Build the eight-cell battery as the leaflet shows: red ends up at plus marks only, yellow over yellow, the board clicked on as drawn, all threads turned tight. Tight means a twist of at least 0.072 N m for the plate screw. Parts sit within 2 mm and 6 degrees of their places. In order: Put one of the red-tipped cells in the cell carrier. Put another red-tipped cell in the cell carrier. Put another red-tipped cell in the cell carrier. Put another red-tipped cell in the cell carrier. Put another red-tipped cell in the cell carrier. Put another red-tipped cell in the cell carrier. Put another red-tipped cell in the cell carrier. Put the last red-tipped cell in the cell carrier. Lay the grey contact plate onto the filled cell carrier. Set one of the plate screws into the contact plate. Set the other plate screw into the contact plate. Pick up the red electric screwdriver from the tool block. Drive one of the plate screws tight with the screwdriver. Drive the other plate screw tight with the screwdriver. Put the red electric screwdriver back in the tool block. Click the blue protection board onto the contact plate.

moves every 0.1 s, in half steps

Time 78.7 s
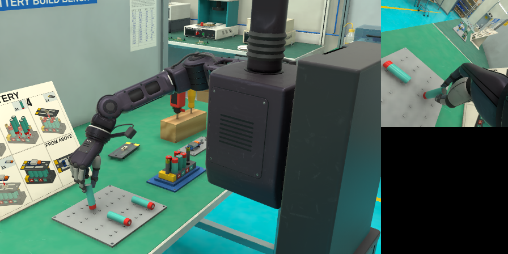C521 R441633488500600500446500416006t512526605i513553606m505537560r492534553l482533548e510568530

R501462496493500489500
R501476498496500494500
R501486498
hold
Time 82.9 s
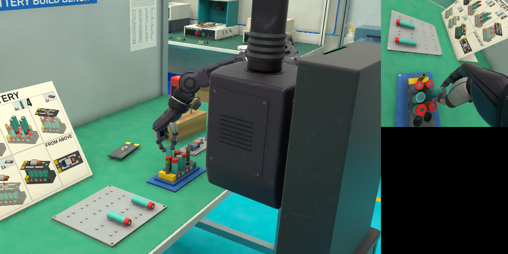C521 R488628541515599498404515477006t512527605i513553606m506538553r492535547l482535543e565556545

R519500487518500527500
R520500486518500529500
R515504486513500523500
R512508489508500515500
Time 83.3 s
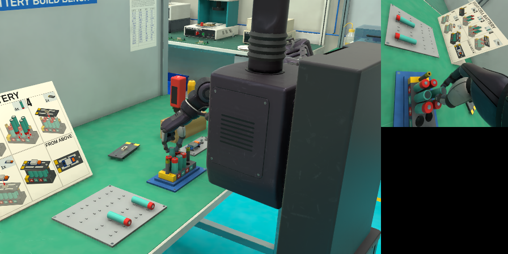C521 R492629540497599510402499478006t513527605i513553606m506538553r492536547l482535543e576559543

R506510494504500508500
R502510494
R499506496
hold
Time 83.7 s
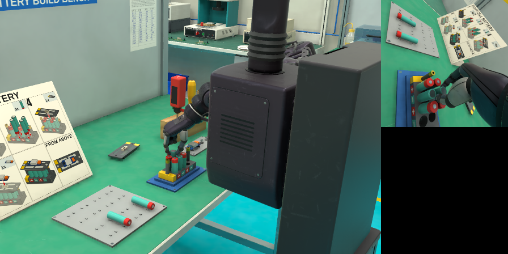C521 R492630539493599511402496478006t513527605i513553606m506538553r492536547l482535543e578560542

hold
Rt501508498i501492498
Rt500503499i500497499
Rt500499500i500501500
Rt500497500i500503500
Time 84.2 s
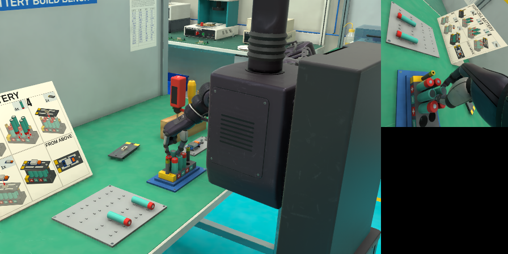C521 R492631539493599511402496478007t513526605i513554606m506538553r492536547l482535543e578560542

Rt500496500i500504500
hold
hold
hold
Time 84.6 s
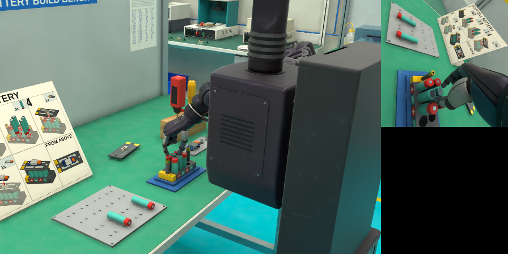C521 R492630539493599511402496478012t513523605i513557606m506538553r492536547l482535543e578560542

hold
hold
R501494498
R499486497
R496476492502498501500
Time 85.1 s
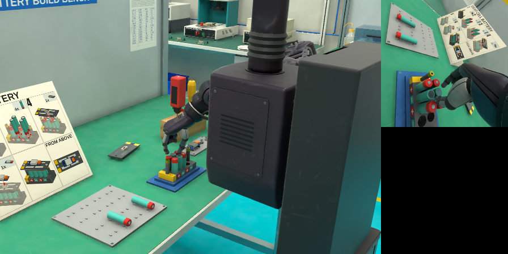C521 R492629539493599511403496478013t513522605i513558606m506538553r492536547l482535543e578560542

R491472484502494501500t500496500i500503500m500499504r500500502l500500502
R482476466503486499500m500499506r500498505l500498504
R471482448503478499500t500497500i500502500m500499506r500499503l500499503
R459496427503468499500t500499500m500500505r500498505l501498504
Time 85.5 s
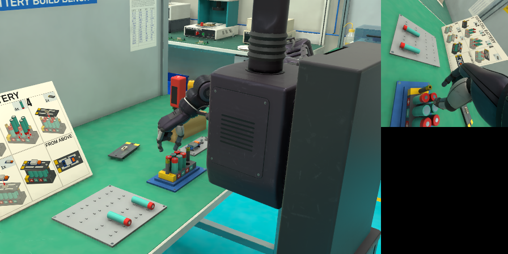C521 R488624531492599513406497467017t513519605i513560606m506536559r492535551l481534546e575558543

R450508411502462501500m500500504r500499504l501499503
R445512401502458501500
R446514397503458499500e403498507
R446516397503458499500r500500501l500500501e392498500
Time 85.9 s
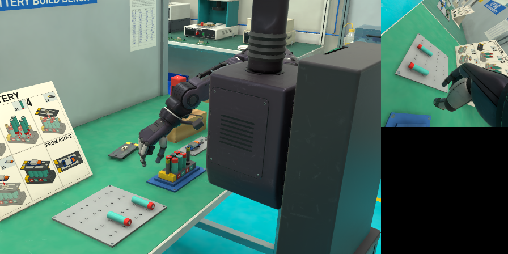C521 R477627511489599512420498440017t513519605i513560606m506536562r492534555l482533549e558558545

R443516399504458501500e389502492
R445518401504458501500e389506484
R448520404502462501500e392508476
R453526413502470501500
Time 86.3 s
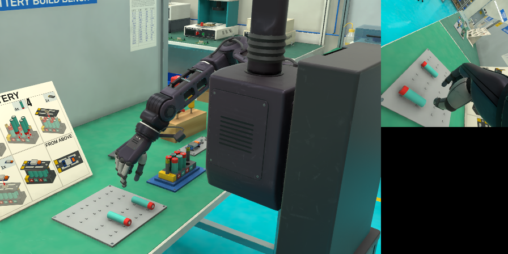C521 R466631491486599510440500420017t513519605i513560606m506536562r492534555l482533550e535559542

R457532420502478501500
R467538436500488500500
R472536451
R482528465499498502500
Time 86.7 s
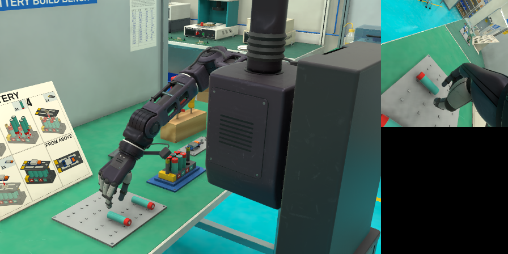C521 R459639479486599509446500416017t513519605i513560606m506536562r492534555l482533550e520565537

R489518475
R496508488
hold
hold
hold
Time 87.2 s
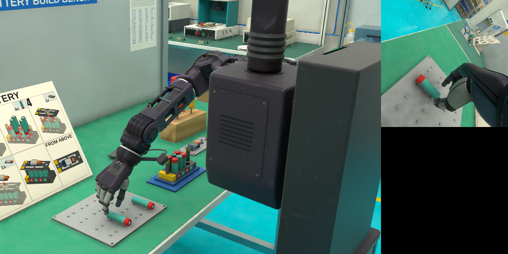C521 R458640477485598509447500415017t513519605i513560606m506536562r492534555l482533550e518568535

Re504508501
Re515528505
Re523548506
Re525556502
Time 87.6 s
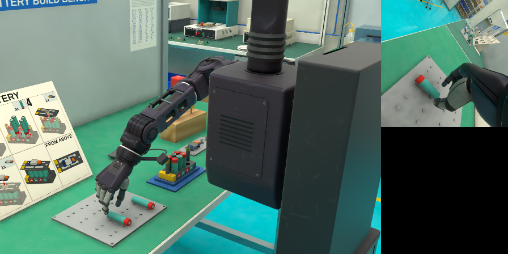C521 R458640477485598509447500415017t513519605i513560606m506536562r492534555l482533550e520573536

Re523554499
hold
hold
hold
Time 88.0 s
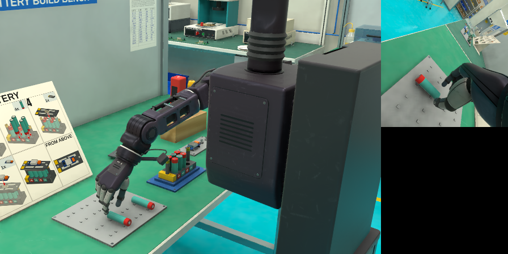C521 R458640477485598509447500415017t513519605i513560606m506536562r492534555l482533550e523580536

R499504497t500502499i500497499
R499512497t500504499i500495499m500500499r500500499l500500499
R501520498t500501500i500498500m500500501r499500500l500500501
R501524498t500502500i500497500m500500499r500500499l500500499
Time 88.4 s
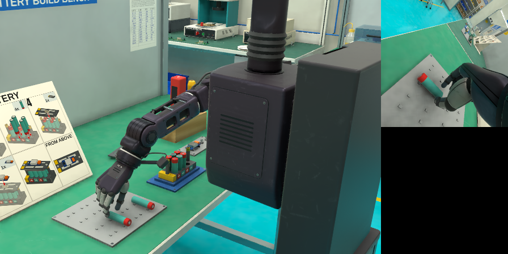C521 R458643477485598509447500415013t513521604i513557605m506536562r492534555l482533550e523581535

R501520498m500500499r500500499
R501516498501502498500t500501500i499500500m500500501r500500501l501500500
Rm500500501r500500501l500500501
Ri500501500l500500501
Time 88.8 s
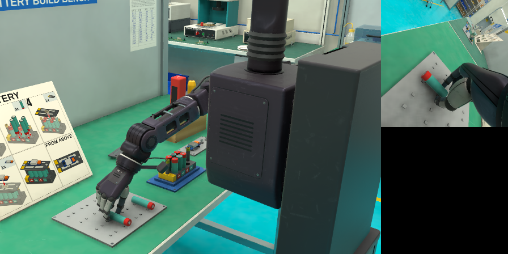C521 R458646477486599509446500416012t513522604i513557605m506536562r492534555l482533550e523583535

R499500497
Rt500504500i501494500
Ri500495500
Rt500504500i500495500
Rt500504500
Rt500502500i501496499r500500499
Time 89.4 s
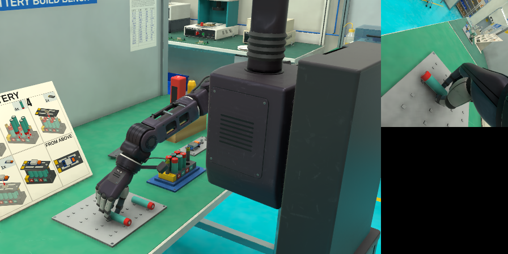C521 R458646477486599509446500416007t513525605i513553606m506536562r492534555l482533550e523583535

Rm500500498r500500498l500500499
Rt500503499i501494499l500501498
Rm500500498
Rr500500499
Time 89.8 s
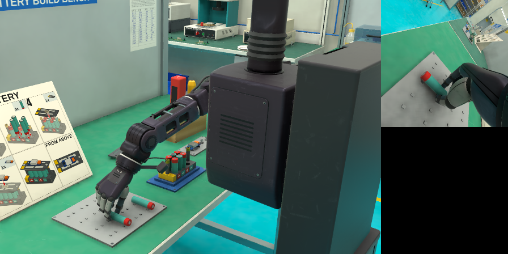C521 R458646477486599509446500416007t513525604i513552606m506536560r492534553l482534548e523583535

hold
hold
R501492498
R503482497499500497500
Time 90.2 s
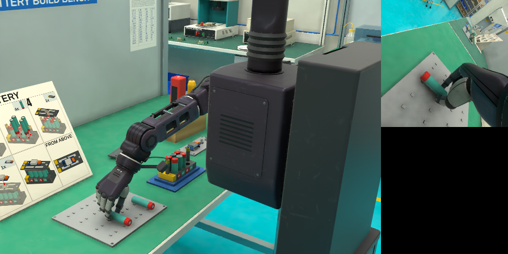C521 R458646477486599509446500416007t513525604i513552606m506536560r492534553l482534548e523583535

R506468496494500492500
R509458492492500487500
R512452489491500484500
R513450485489500482500
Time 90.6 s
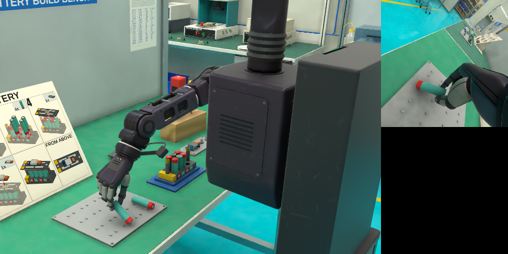C521 R460637476495600504446500416007t513525604i513552606m506536560r492534553l482534548e523578536

R510450489489500482500
R506452494491500484500
R501462496493500489500
R499474497496500494500
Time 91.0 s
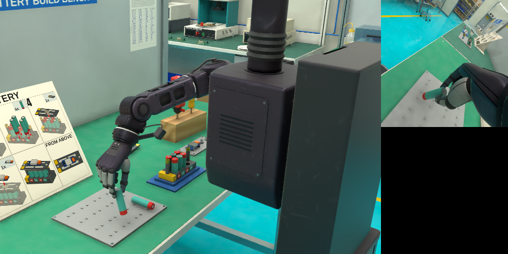C521 R462628475504600498446501416007t512525604i513552606m506536560r492534553l482534548e522573537

R499488496497498497500
hold
hold
R501500498
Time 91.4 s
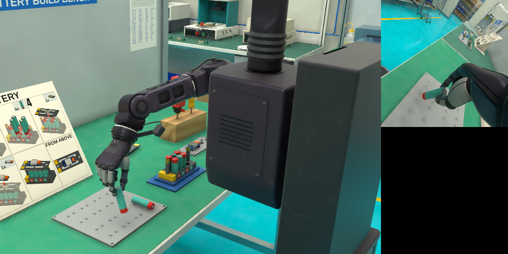C521 R462627475506600496447500415007t512525604i513552606m506536560r492534553l482534548e522573536

hold
R503498505501504498500t502509498i501492498m500500498r500501499l501500499
R508496515503508499500t502510497i501491497m500500497r500500498l501500498
R514490532504514499500t502511497i501490497r500500498
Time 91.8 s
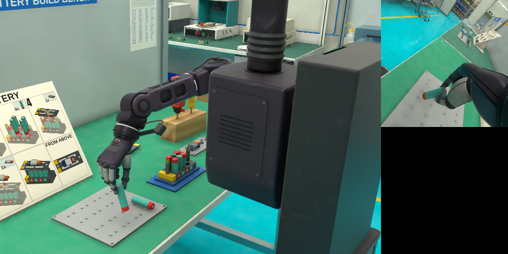C521 R463627477506600497443501418006t513525604i513551606m506537558r492534552l482534547e523572537

R525486553505522497500m500500497r500500498l500500498
R533482572506530496500r500500498l500500498
R540478589508536494500m500500497r500500498
R543476597509538492500e585468524
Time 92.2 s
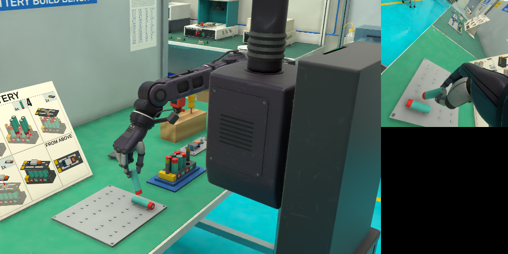C521 R470623494509600500426506433006t513525604i513551606m506537555r492534549l482534545e536568543

R545474599509540492500r500501498l500501498e585468518
R545476599511540493500m500501499e584470514
R542476601510540495500
R544476601509542492500
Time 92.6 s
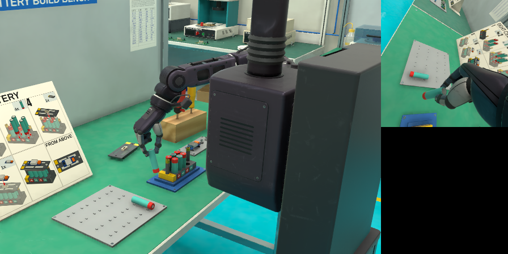C521 R479618515513599503411513457006t513526604i513551606m506537553r492535548l482535543e554563545

R542476601509540492500t500510498m500501499r499501499
R544480601511540493500
R544484601510540495500e555488493
R542492594508538494500e549492493
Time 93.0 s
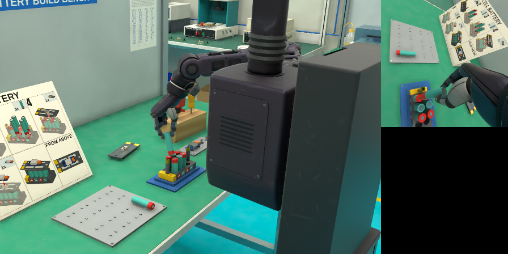C521 R489614537519598504403519486007t513526605i513552606m506538553r491536547l482535543e567560545

R537498584508532494500e536494493
R529502565506524494500
R519502544505516497500
R509500524504510499500
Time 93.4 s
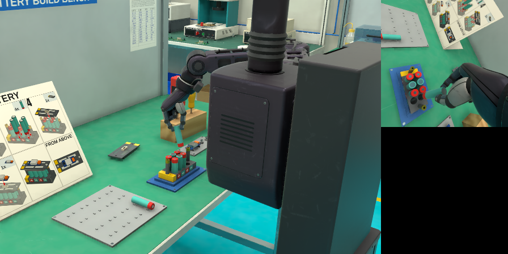C521 R494615549522597504402522502007t513526605i513552606m506538553r491536547l482535543e573560544

R503500509503504499500
hold
hold
hold
R499506496501500498500
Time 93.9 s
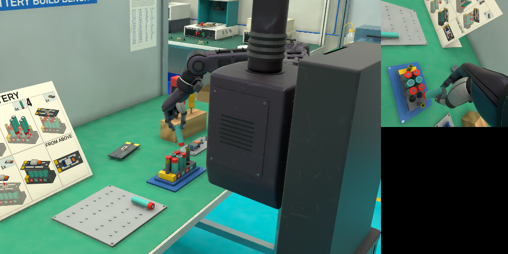C521 R495615550523597504403522503007t513526605i513552606m506538553r491536547l482535543e573560544

R499516496499500497500
R499532497499500497500
R499542497
R501544498
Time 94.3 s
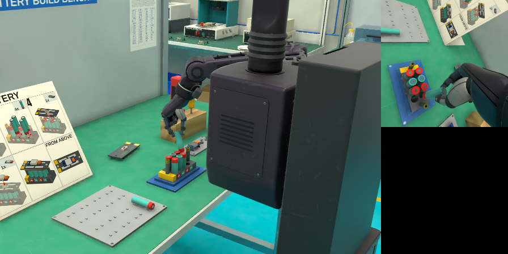C521 R494621550524597504403524503007t513526605i513552606m506538553r491536547l482535543e572562544

R501540498
R501528498
R499516497
R498508499502500501500
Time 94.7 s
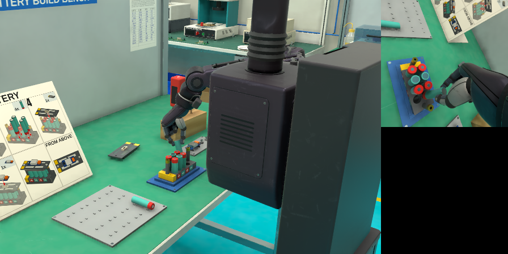C521 R495627550524597504403524503007t513526605i513552606m506538553r491536547l482535543e571564544

R496504499503500503500
R504502495508500513500
R511500491514500522500
R519500487518500527500
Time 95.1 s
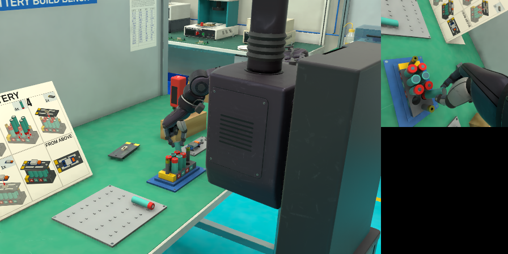C521 R495628550516598509401516504007t513526605i513552606m506538553r491536547l482535543e575565543

R520500486518500529500
R515504486515498524500
R510508489509498516500
R504514493506500508500
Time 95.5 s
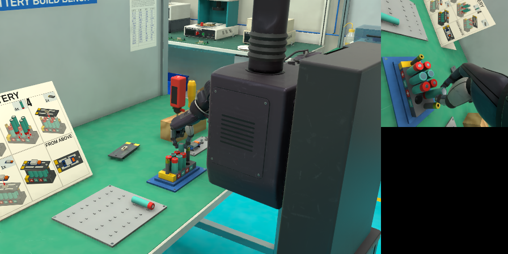C521 R498629548499598520400499504007t513526605i513552606m506538553r491536547l482535543e585566540

R503518497
R501516498500500500500
R501512498
R501506498
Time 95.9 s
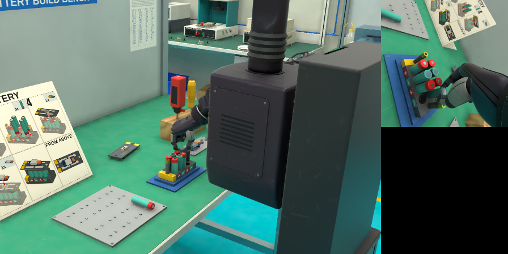C521 R498632548498598520400497504007t513526605i513552606m506538553r491536547l482535543e585567540

hold
R499500497
hold
hold
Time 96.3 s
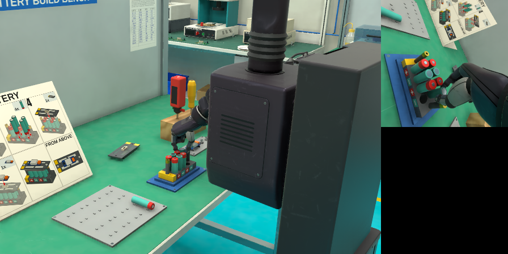C521 R498633548498598520400497504007t513526605i513552606m506538553r491536547l482535543e585567540

Rt500505499i501495499
Rt500501500i500499500
Rt500498500i500502500
Rt500496500i499504500
Rt500494499i500506499m500500502r500500501l500500501
Rt500497499m500499505r500497503l501498502
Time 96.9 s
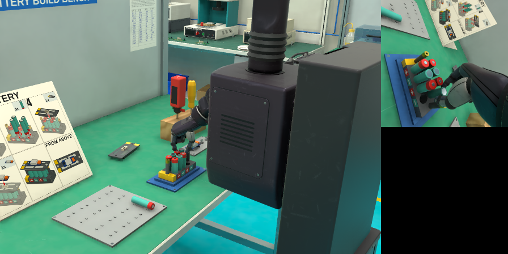C521 R498633548498598520400497504011t513523605i512555606m506538553r491536547l482535543e585567540

Rt500499500i500502500m500499504r500499505l500499504
Rt500501500m499499506r500499503l500499503
Ri500499500r500500502
Rm500500502r500501503l500500501
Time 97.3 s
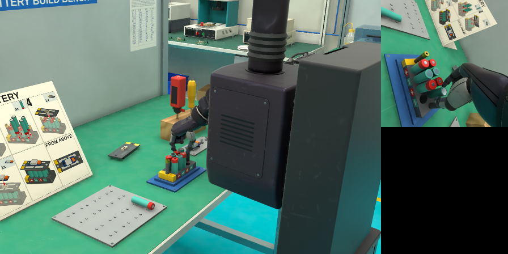C521 R498633548498598520400497504014t513521604i513558606m505537559r491534551l482533546e585567540

Rm500500502r500501503l500500501
Rm500500502l501500501
Rl501500501
Rr500500501l501500501
R499492497m500500501l500500501
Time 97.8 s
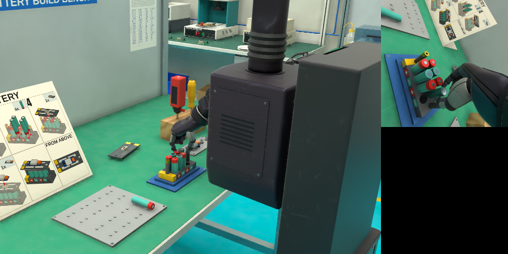C521 R498633548498598520400497504013t513521604i513558606m505537562r491535554l482533548e585567540

R499484497r500499501l500500501
R499474497l500500501
R498468493500496500500t500498500i500502500l500500501
R491466482500488500500
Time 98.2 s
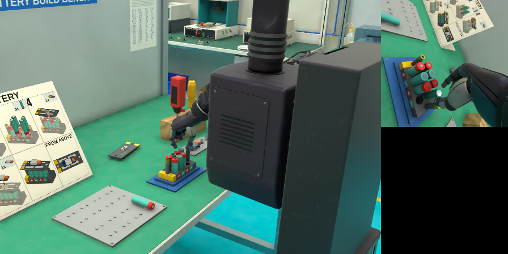C521 R498628547498598520400497503014t513521604i513558606m505537562r491534555l482533549e586566539

R484472467500478500500
R473486449499464497500
R464498433499452497500e463492515
R457510422499444497500
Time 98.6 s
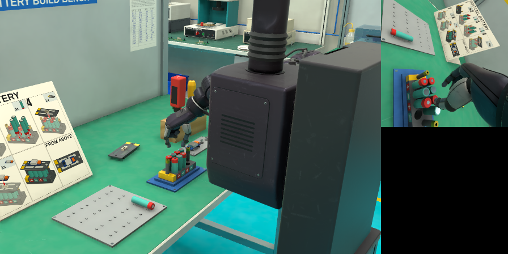C521 R493625538494598519402498480016t512519604i513560606m505537562r491534555l482533550e582565541

R454514417499440497500
R453518413499438497500
R453518414499438497500
R453518414499440497500
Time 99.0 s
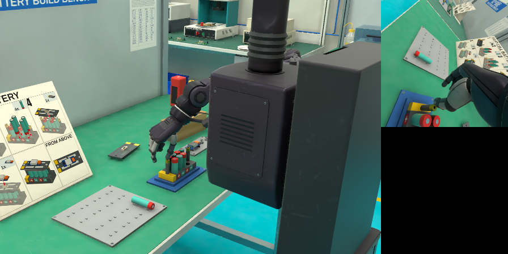C521 R483628520489598515420500440016t512519604i513560606m505537562r491534555l482533550e567566545

R456520418498446499500
R458528423500458500500
R463534428500470500500e423518495
R468536439500482500500
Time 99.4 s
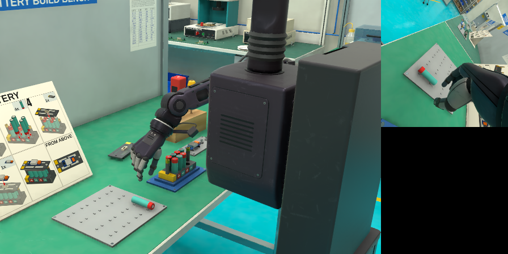C521 R474634504485598510443500418016t512519604i513560606m505537562r491534555l482533550e550570545

R474536451500492500500
R482528465
R491518478
R496508488500500500500
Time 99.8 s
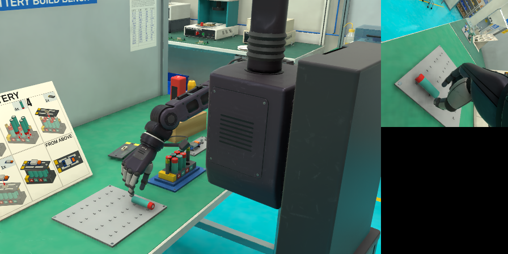C521 R470639497485598510446500416016t512519604i513560606m505537562r491534555l482533550e542573543

hold
hold
hold
R501506498t500504499i500496499
R501512498m500500498r500500498l501500499
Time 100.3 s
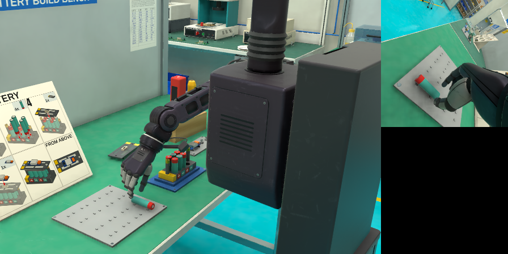C521 R470641496485598509446500416015t513520604i513559605m505537562r491534555l482533550e541574543

R501520498t500503500m500500499r500500499l501500500
R500524500m500500499r500500499l500500499
R500522500m500500499r500500499l500500499
R501516498t500499500i500501500m500500501r500500501l500500501
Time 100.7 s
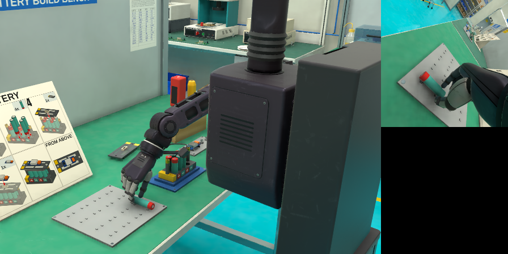C521 R470645497485598509446500416011t513522604i513556605m505537561r491534554l482533549e541576542

hold
Rt500499500
Ri500501501
Rt500504501i500498501
Rt500504500i500497500
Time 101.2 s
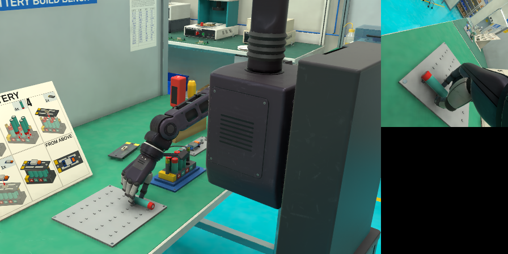C521 R470646497485598509446500416013t512522604i513557605m505537562r491534555l482533550e541577542

Rt500505500i500494500
Rt500505500i500494500
Ri500497500
Rt500503499i500497499
